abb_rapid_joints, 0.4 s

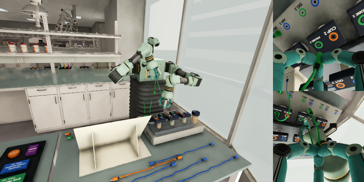R joints 87 37 -42 123 -116 131 142, 373 -111 417, 5 42 -91, 12 90 42, 0, tips 0 -7 134, 5 3 133, -5 4 134. L joints 80 10 -82 100 -132 109 139, 435 -57 183, -3 -14 -99, 8 99 -14, 8, tips 0 13 131, 10 -7 131, -9 -5 132. Torso joints 419. Base. Camera 1248 -634 658, -87 36 -33, 37 93 4
T_ROB_R: MoveAbsJ [86.8,36.8,-42.2,123.4,-116.0,131.1,142.4], vmax, fine, tool0;
T_ROB_R: g_MoveTo 0.0;
T_ROB_R: Set_thumb [0.0,-7.0,134.2];
T_ROB_R: Set_index [5.0,3.3,132.8];
T_ROB_R: Set_middle [-5.5,3.9,133.9];
T_ROB_L: MoveAbsJ [80.5,10.3,-82.2,100.5,-131.8,108.9,139.3], vmax, fine, tool0;
T_ROB_L: g_MoveTo 7.9;
T_ROB_L: Set_thumb [0.0,13.2,131.4];
T_ROB_L: Set_index [10.3,-6.8,131.5];
T_ROB_L: Set_middle [-8.8,-5.5,131.8];
Set_torso [418.8];
Set_base [0.0,0.0,0.0];

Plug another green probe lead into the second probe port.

T_ROB_R: MoveAbsJ [70.9,48.4,-41.9,129.8,-119.3,122.2,136.8], vmax, fine, tool0;
T_ROB_R: g_MoveTo 16.6;
T_ROB_R: Set_thumb [0.0,11.9,118.1];
T_ROB_R: Set_index [-15.5,-9.1,110.8];
T_ROB_R: Set_middle [16.7,-9.0,109.8];
T_ROB_L: MoveAbsJ [78.2,8.4,-83.3,98.2,-133.6,106.8,139.8], vmax, fine, tool0;
T_ROB_L: g_MoveTo 0.0;
T_ROB_L: Set_thumb [0.0,-2.0,119.0];
T_ROB_L: Set_index [-8.7,3.2,116.9];
T_ROB_L: Set_middle [11.1,6.5,113.5];
Set_base [0.0,-0.1,0.0];
